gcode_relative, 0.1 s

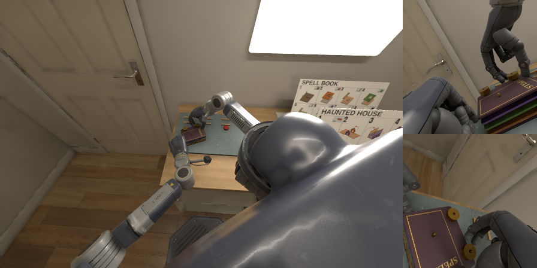R 479 -367 68, 0 0 -100, 96 29 0, 41, tips 15 19 124, 24 75 125, 6 75 125, -10 40 66, -22 39 60. L 453 -243 54, 54 -37 -76, -73 24 -64, 0, tips 21 -44 80, 18 -46 124, 6 -43 74, -10 -40 66, -22 -39 60. Base. Head -41 52. Camera 90 -52 628, 46 -41 -79, -66 -75 0

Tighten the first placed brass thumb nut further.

T1 G91 G1 X-0.2 Y0.4 Z1.2 A0.0 B0.0 C0.0 S41.6
T2 G91 G1 X0.0 Y0.0 Z0.0 A0.0 B0.0 C0.0 S0.2
